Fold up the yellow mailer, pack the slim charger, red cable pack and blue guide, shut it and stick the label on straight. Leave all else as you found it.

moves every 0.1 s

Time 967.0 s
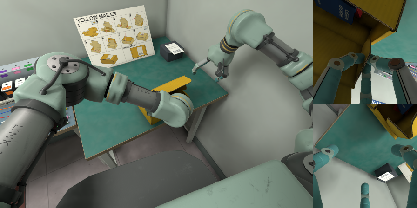C552 R556602381487594530430469565104t500440647i552530647m448530647e612570318 L492622350461564566485566426000t500509645i508497646m494500645e452554308 E481552

R472453514478508486500 Li480516483
R464465503477508486500
R455474490476509485500
R444481476475509485500
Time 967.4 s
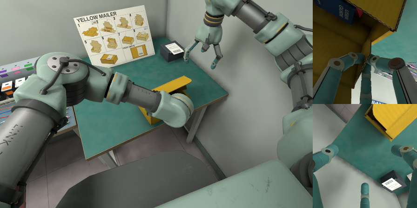C552 R548592383500600509433493574104t500440647i552530647m448530647e593554333 L493622350461564566485566426000t500509645i508497646m494500645e452554308 E481552

R438487468475510485500e430441525
R436495466477510486500e427446519
R437505468480509487500 Lm524505484
R439519471483508489500
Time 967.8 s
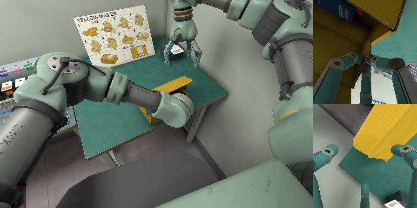C552 R529588374516597482442524578104t500440647i552530647m448530647e572537340 L493621350461564566485566426000t500509645i508497646m494500645e453554308 E481552

R441533473484506491500
R451538477487505493500
R465538482490504495500
R481531486494503497500e472518503
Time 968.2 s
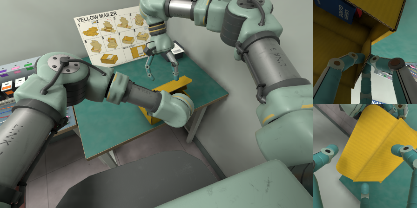C552 R511599365524590464451544576104t500440647i552530647m448530647e553539343 L493621350461564566485566426000t500509645i508497646m494500645e453553308 E481552

R492525489
R498517491
R501510493
R502504496500500500500
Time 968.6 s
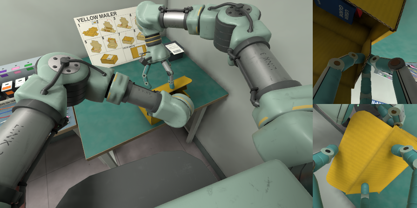C552 R509606362525589461453546575104t500440647i552530647m448530647e551543343 L493622350461564566485566426000t500509645i508497646m494500645e453554308 E481552

R501501497
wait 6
R500499498
hold
hold
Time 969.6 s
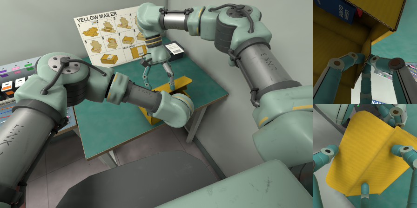C552 R510607362525589461453547575104t500440647i552530647m448530647e551543343 L493622350461564566485566426000t500509645i508497646m494500645e453554308 E481552

hold
L499499499500500500500
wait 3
L500499499t500488494i485512489m516506490
Lt500497498i495504497m505501497
Lt500501500i501500500m499500500
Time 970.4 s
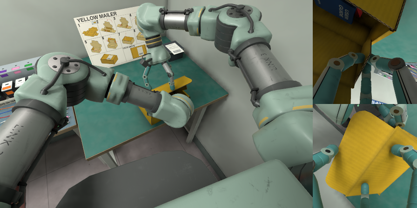C552 R510607362525589461453547575104t500440647i552530647m448530647e551543343 L493622350461564566485566427001t500510646i509497646m493500645e453554308 E481552

Lt500503500i502499500m498498500
Lt500503500i503499500m497497500
L500499499500501500500t500504500i504498500m496497500
Lt500514500i512493500m486489501
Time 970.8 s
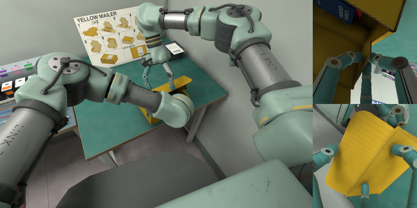C552 R509607362525589461453546575104t500440647i552530647m448530647e551543343 L493622350461564566484566426010t500515646i512495646m489498645e453554308 E481552

Lt500524500i518488500m476482501
Rm500499500 Lt500529499i517489500m473479500
Lt500517499i511492500m484488500
Lt500502500m497498500
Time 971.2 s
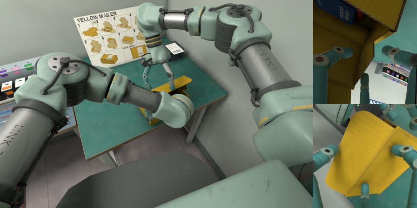C552 R509607361525589461453546575104t500440647i552530647m448530647e551543343 L493622350461564566484566426063t500543645i530483646m465479646e453554308 E481552

Ri501500500 Lt500494501m503503501
Lm504503501
hold
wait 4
Rm501499500 L500497497
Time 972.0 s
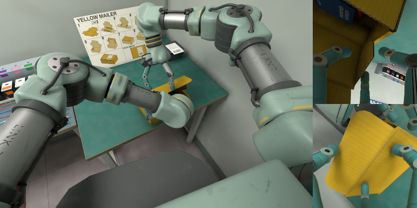C552 R509607361525589461453546575104t500440647i552530647m448530647e551543343 L493622350461564566484566426056t500536646i531482646m469482647e453554308 E481552

L501495495
L503492492
R500499498 L507487486
L510482481
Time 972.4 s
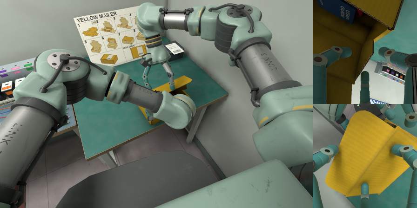C552 R510607361525589461453546575104t500440647i552530647m448530647e551543343 L494619347461564566484566427056t500536646i531482646m469482647e454552308 E481552

L512479478
L509479478
Rm500498500 L500483477
L488487475
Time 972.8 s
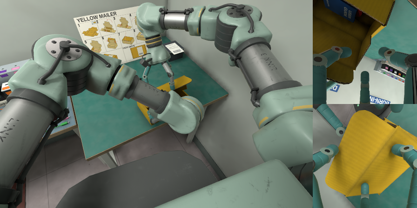C552 R509607361525589461453546575104t500440647i552530647m448530647e551543343 L496614341461564566484566427056t500536646i531482646m469482647e458544308 E481552

L476492473e485485500
L466496470
L457499467
L454499467
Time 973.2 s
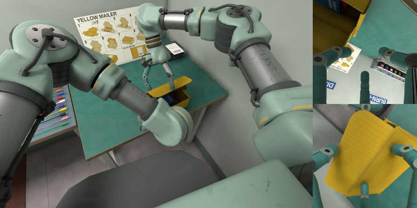C552 R509607361525589461453546575104t500440647i552530647m448530647e551543343 L486613332462564566484566427056t500536646i531482646m469482647e453538307 E481552

Ri499500500 L465499474e478491499
hold
Rm501499500 L492499493
hold
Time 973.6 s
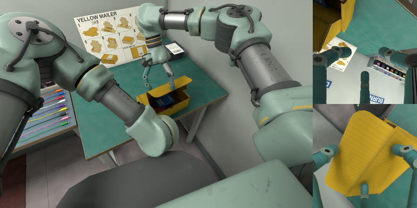C552 R510607362525589461453546575104t500440647i552530647m448530646e552543343 L480613327461564566484566427056t500536646i531482646m469482647e449535307 E481552

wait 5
Rm500499500 L499498498
hold
hold
hold
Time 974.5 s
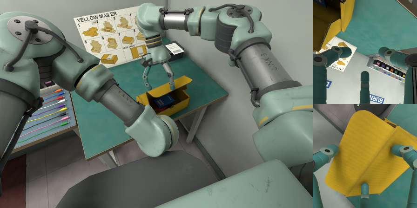C552 R510607362525589461453546575104t500440647i552530646m448530646e551543343 L479613327461564566484566426056t500536646i531482646m469482647e448535307 E481552

Rm500500501 L498499500499501499500
L487500509494506495500
L474502520489513489500
Rm500499500 L462505529485518485500
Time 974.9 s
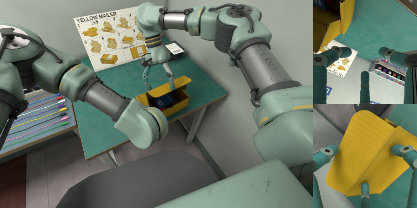C552 R509607362525589461453546575104t500440647i552530647m449531647e551543343 L476614331470571563483561423056t500536646i531482646m469482647e437539307 E481552

L456508534484521483500
L456510536484522483500
L460512538484523484500
L466515545485523484500
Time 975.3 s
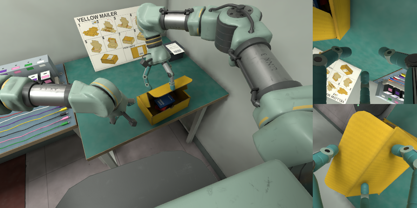C552 R510607361525589461453546575104t500440647i552530647m448530647e552543343 L464618342498586552475549417056t500536646i531482646m469482647e402555295 E481552

L473518553485523484500
L482521558487521484500
L491522559488518485500
L499524557490516487500
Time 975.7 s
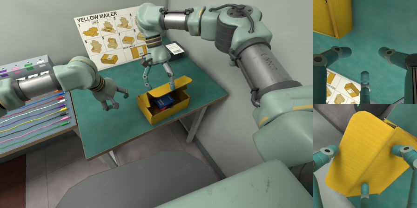C552 R510607362525589461453546575104t500440647i552530647m448530647e552543343 L459625359522591535465541416056t500536646i531482646m469482647e395564289 E481552

L509527552491514489500
L518531547492513491500
L529535539494509493500
L538538531
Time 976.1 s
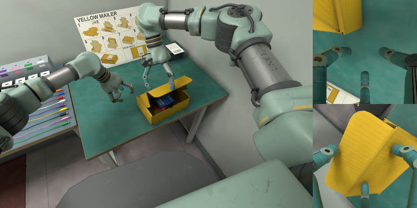C552 R510607361525589461453546575104t500440647i552530647m448530647e552543343 L464635374535591523458537417056t500536646i531482646m469482647e410571296 E481552

L538533520
Rm500499500 L532524509501501500500
L522513501
L514506496
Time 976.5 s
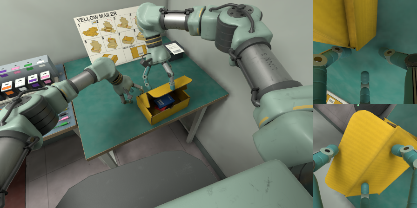C552 R510607361525589461453546575104t500440647i552530647m448530647e552543343 L474643378536591522457537418056t500536646i531482646m469482647e424577300 E481552

L508502495
hold
Ri501500500 L502499497
Rm500498500
hold
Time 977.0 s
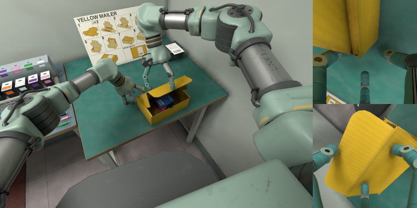C552 R510607361525589461453546575104t500440647i552530647m448530647e552543343 L476644377536591523457538418056t500536646i530482646m469482647e425578300 E481552

Li502500501
hold
Rm500499500
hold
Li501501500
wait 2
R501499497503500502500 Li501501500
R502499497507500505500m499500500
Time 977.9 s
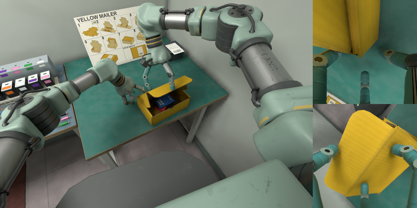C552 R510607361524589462453545576104t500440647i552530647m448529647e552543343 L476644377536591523457538418056t500536646i531482647m469482647e425578300 E481552

R503500496511500507500
R504500496514500509500
R503502496516500510500m500501500
R502503496517500511500
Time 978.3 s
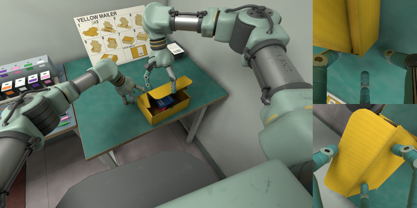C552 R511608361516596475449529581104t500440647i552530647m448530647e562544342 L476644377536591523457538418056t500536646i531482647m469482647e425578300 E481552

R501505496518500511500 L500498498
R501506496519500512500 Li501500499
R501508497519500512500
R500509498518500511500
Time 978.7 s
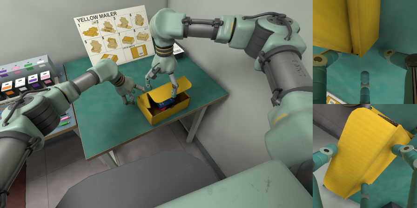C552 R511610361504600495447506585105t500439646i552530647m448530647e574548341 L476644377536591523457538418056t500536646i531482646m469482647e425578300 E481552

R499512499516500510500
R498513501515499509500 L500498498
R497516502512499508500t500503500
R496518504508500506500 Li502500501
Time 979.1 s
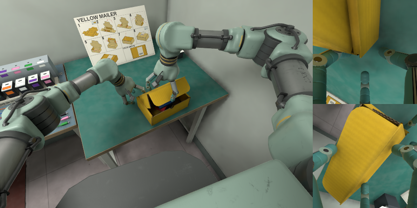C552 R510615362494599510447489584105t500438646i552530647m448530647e581553339 L476644377536591523457538418056t500536646i530482646m469482647e425578300 E481552

R495520506505500504500 Li503500501
R495522507503500502500t500503500
R495523507
R495523505t500503501e492522500
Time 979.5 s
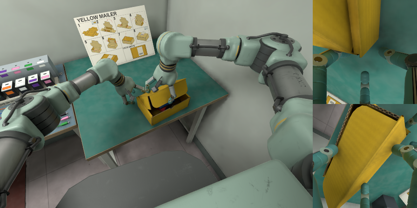C552 R508621364492599513447485583105t500440646i552530647m448530647e581558338 L476644377536591523457538418056t500536646i531482647m469482647e425578300 E481552

R497520503500500500500
R499516500499500499500
R500512498i499499500
R501511496497500498500m501497500
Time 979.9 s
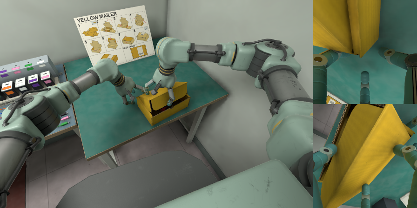C552 R508626365492599513447485584109t500438647i553533646m447533646e580563338 L476644377536591523457538418056t500536646i531482647m469482647e425578301 E481552

R502511495496500497500t500505501i498497501
R502510495495500496500t500506500i498496501m502495501
R502508496t500505500i495495501m505495501
Rt500508500i490492501m510492501
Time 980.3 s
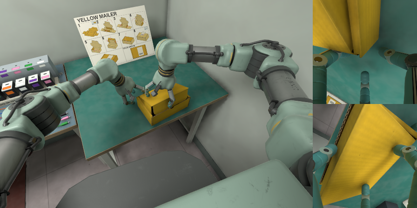C552 R508628364494599510447488584109t500438647i553533646m447533646e579563338 L476644377536591523457538418056t500536646i531482647m469482647e425578301 E481552

Rt500513500i484489501m516489501
Rt500515499i481487500m518487500
Rt500514500i483488500m517488500
Rt500510500i489491500m511491500
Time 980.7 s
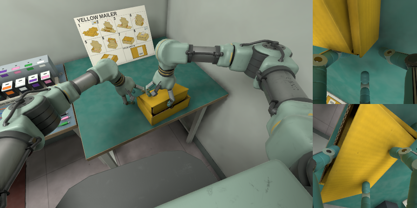C552 R508627365494599510447488584095t500444647i546530646m454530646e579563338 L476644377536591523457538418056t500536646i531482647m469482647e425578301 E481552

Rt500506500i494493500m505494500
R503503493496500498500t500503499i497495500m502496500
R506502488494500497500t500502500i499496501m501497501
R510501483493500495500t500501500i500496501m499497501
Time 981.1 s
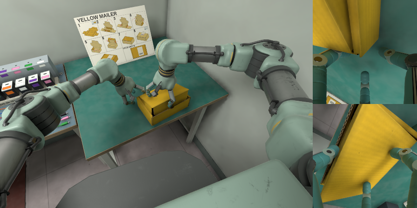C552 R509628363495600508447490584098t500442647i546532646m454532646e580563338 L476644377536591523457538418056t500536646i532482647m469482647e425578300 E481552

R512500480492500495500i501496501
R514501480492499495500t500499500i503497500m497496500
R515502482494499496500t500496500i505499500m495499500
R515504484i506499500m494499500 Li501500500
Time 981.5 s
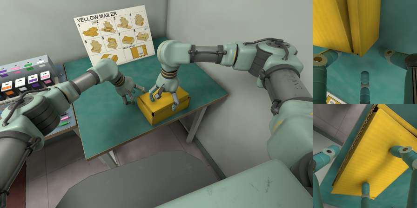C552 R513628358499600502446498584102t500441647i551531647m450531647e581562338 L476644377536591523457538418057t500536646i532482647m469482647e425578300 E481552

Rm495499500
R507503492
Ri501498500
hold
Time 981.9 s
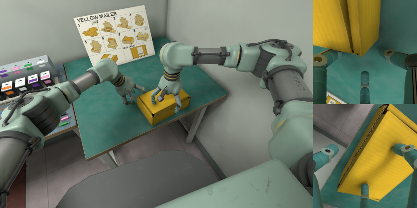C552 R515629356499600501446499584107t500440647i554531647m446531647e583562337 L476644377536591523457538418056t500536646i532482647m469482647e425578300 E481552

Ri499498500 Li500499500
R499498499500500500500m500498500
Ri498498500m501498500
hold
Li500501500
Ri499500500m502500500
Ri499501500
R499499499499500499500m501501500
R499500499
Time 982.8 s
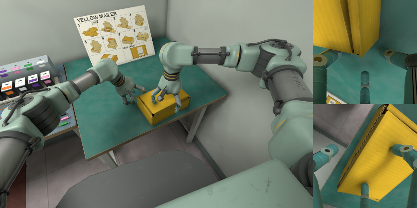C552 R515629356499600501446499584104t500440647i552530647m448530646e583562337 L476644377536591523457538418056t500536646i531482647m469482647e425578300 E481552

R503502496
R507505493
R509507492
R509508492
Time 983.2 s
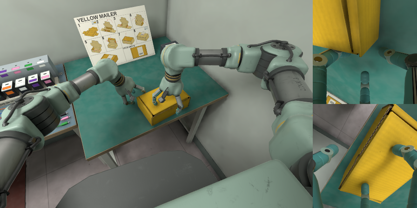C552 R517630355500600501446499584105t500440647i553531646m448531646e584562336 L476644377536591523457538418056t500536646i531482647m469482647e425578300 E481552

R507507493
R504505494i499498500
R502503496
Rm500498501
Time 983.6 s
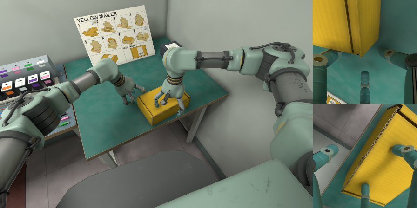C552 R518632354500600501446499584105t500440647i552531646m448531646e586563335 L476644377536591523457538418056t500536646i531482647m469482647e425578300 E481552

hold
hold
R500486498t500505499i494497500m505496500 L495494500t500495500i495503500m505503500
R499472498t500511500i489494501m509493500 L491490501t500489500i489506500m510506500
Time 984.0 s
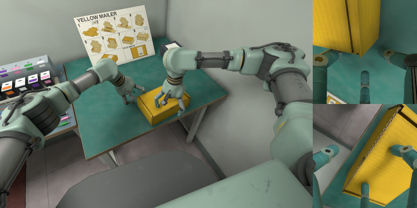C552 R519632353500600500446500584102t500441647i551529646m449530647e586563335 L476644377536591523457538418054t500535646i530483647m470483647e425578300 E481552

R499461499t500511500i489494500m509494500 L488481501t500489500m510506500
R499460498500499500500i489494500m510494500 L486472499t500498500i498501499m502501499
R500466497500491500500t500504500i490494500m510494500 L485457495t500493498i490506496m510506496
R502472496500481499500t500504500i490494500m510494500 L484444492t500497500i497502500m503501500
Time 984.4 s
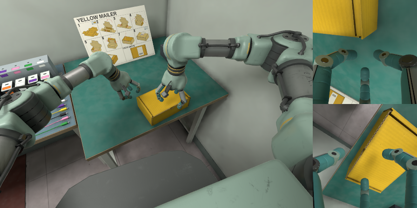C552 R519619353500600500442500582072t500453647i536521647m462521647e587556336 L471635377536591523457538418030t500524645i519489645m481489645e421574300 E481552

R505478493501471499500t500511500i489494500m511494500 L483438487m502501501
R509481489501465499500t500512500i489494500m511494500 L482443483t500498499i497501499m503501499
R514483484501461500500t500512500i489494500m511494500 L481456478499504503500t500486494i483510491m517510491
R519484479501459500500t500513500i489494500m511494500 L479470474498507506500t500497499i496502498m504502498
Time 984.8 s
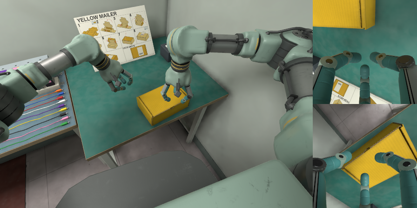C552 R522614350500600501417499555044t500466647i524514647m475514647e590553335 L466618373535591522456537418010t500515643i510494642m490494642e411564298 E481552

R523486475501459500500t500513500i495497500m507496500 L477481470498510508500t500493498i490505496m509505496
R527489471501459499500t500512500i495497500m505497500 L474486465498512509500t500507504i510494505m490494505
R530491467501459499500t500506500m504498500e531506482 L470488460498512510500t500506503m491495505e471483485
R532492466501460499500t500503499i495497499m505497499 L467489454497512510500
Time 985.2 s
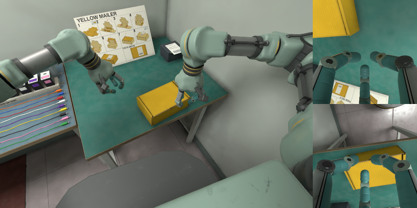C552 R530611342499600503401499514026t500479647i518510647m482511647e599554330 L457614362528595517443530424023t500520646i516491645m483490646e402559294 E481552

R528494469501466499500t500501500i499499500m502499500 L463490449497512510500
R523496475501474499500 L461491444497512510500i502499501
R514498484i501501500 L457492439497512510500
R506499492500493500500 L454493434497512510500
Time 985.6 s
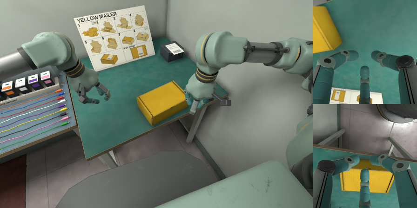C552 R537610335499600504401500486024t500480647i517510647m483510647e607555325 L445612345519598511430522431028t500522646i519489646m481489647e389553286 E481552

R502499497 L451494428497512510500
R500499498500499500500 L449494424497512510500
L447496418497512510500
L447496416497512510500
